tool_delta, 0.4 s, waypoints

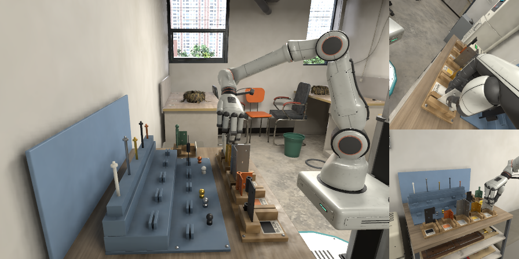R 160 320 918, -7 99 -10, 2 -10 -100, 0, tips 21 57 176, 33 75 178, 9 76 177, -14 61 80, -31 59 72. Base. Camera 359, 0 29 96, 100 0 0

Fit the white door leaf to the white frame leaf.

R496500501500499500500t500515495i499491497m499492496r500500500l501500500 B500500500
